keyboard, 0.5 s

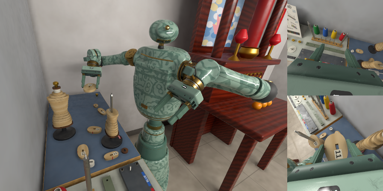R -292 336 809, 4 75 -66, -100 -3 -9, 70. L 88 247 405, -65 65 -39, -52 -1 86, 67. Base. Camera 1485, 3 42 91, 100 -8 0

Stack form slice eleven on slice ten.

R> d99 r37 s51 k3 q17 l2 x4
